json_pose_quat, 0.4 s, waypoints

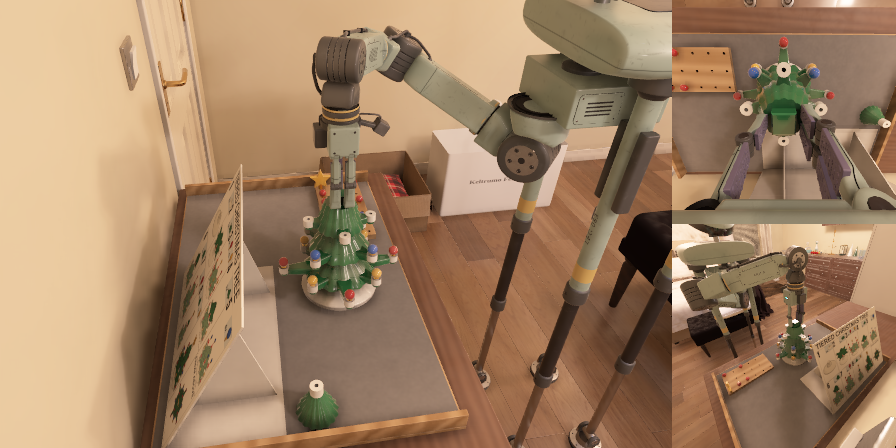R 659 109 245, 0 1 -100, 0 100 1, 42. Base. Camera 798 901 756, -13 -80 -59, -99 16 0
{"arm": {"position": [0.659, 0.109, 0.245], "rotation": [0.001, 0.002, 1.000, 0.003], "gripper": 0.042}, "base": [0.000, 0.000, 0.000]}

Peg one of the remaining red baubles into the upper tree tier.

{"arm": {"position": [0.660, 0.104, 0.274], "rotation": [0.001, 0.007, 1.000, 0.002], "gripper": 0.030}}
